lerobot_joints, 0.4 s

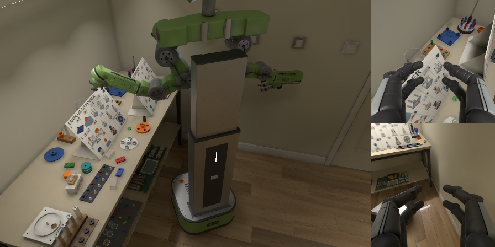R joints 88 7 56 14 104 -144 25, 262 -545 161, 67 51 -54, 60 -80 0, 40, tips 18 -28 147, 18 28 146, -18 28 146, -18 -28 147. L joints 75 -33 86 65 80 -116 66, 349 564 330, 72 10 -69, 5 -99 -9, 40, tips 18 28 146, 18 -28 147, -18 -28 146, -18 28 146. Torso joints 822. Base. Camera -1095 476 1150, 73 -23 -64, -31 -95 -1
{"right_j1.pos": 88.3, "right_j2.pos": 7.2, "right_j3.pos": 56.2, "right_j4.pos": 13.8, "right_j5.pos": 104.5, "right_j6.pos": -144.1, "right_j7.pos": 25.3, "right_grip.pos": 32, "right_thumb_x.pos": 18.4, "right_thumb_y.pos": -28.1, "right_thumb_z.pos": 146.6, "right_index_x.pos": 18.4, "right_index_y.pos": 28.1, "right_index_z.pos": 146.5, "right_middle_x.pos": -18.4, "right_middle_y.pos": 28.1, "right_middle_z.pos": 146.2, "right_ring_x.pos": -18.4, "right_ring_y.pos": -28.0, "right_ring_z.pos": 146.6, "left_j1.pos": 75.1, "left_j2.pos": -32.9, "left_j3.pos": 85.8, "left_j4.pos": 64.9, "left_j5.pos": 80.5, "left_j6.pos": -115.8, "left_j7.pos": 66.3, "left_grip.pos": 31, "left_thumb_x.pos": 18.4, "left_thumb_y.pos": 27.7, "left_thumb_z.pos": 146.5, "left_index_x.pos": 18.4, "left_index_y.pos": -28.0, "left_index_z.pos": 146.7, "left_middle_x.pos": -18.4, "left_middle_y.pos": -27.9, "left_middle_z.pos": 146.4, "left_ring_x.pos": -18.4, "left_ring_y.pos": 27.6, "left_ring_z.pos": 146.3, "t1.pos": 822.1, "forward.pos": 0.0, "left.pos": 0.0, "turn_left.pos": 0.0}

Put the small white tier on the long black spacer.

{"right_j1.pos": 88.1, "right_j2.pos": 7.4, "right_j3.pos": 55.8, "right_j4.pos": 13.9, "right_j5.pos": 104.3, "right_j6.pos": -143.8, "right_j7.pos": 25.2, "right_grip.pos": 32, "right_thumb_x.pos": 18.4, "right_thumb_y.pos": -27.5, "right_thumb_z.pos": 146.9, "right_index_x.pos": 18.4, "right_index_y.pos": 28.6, "right_index_z.pos": 146.4, "right_middle_x.pos": -18.4, "right_middle_y.pos": 28.4, "right_middle_z.pos": 146.2, "right_ring_x.pos": -18.4, "right_ring_y.pos": -28.0, "right_ring_z.pos": 146.0, "left_j1.pos": 74.8, "left_j2.pos": -33.0, "left_j3.pos": 85.8, "left_j4.pos": 65.1, "left_j5.pos": 80.1, "left_j6.pos": -115.5, "left_j7.pos": 66.4, "left_grip.pos": 31, "left_thumb_x.pos": 18.4, "left_thumb_y.pos": 27.7, "left_thumb_z.pos": 146.5, "left_index_x.pos": 18.4, "left_index_y.pos": -28.0, "left_index_z.pos": 146.7, "left_middle_x.pos": -18.4, "left_middle_y.pos": -28.4, "left_middle_z.pos": 146.3, "left_ring_x.pos": -18.4, "left_ring_y.pos": 27.6, "left_ring_z.pos": 146.2, "t1.pos": 822.1, "forward.pos": -82.7, "left.pos": 14.4, "turn_left.pos": 9.9}
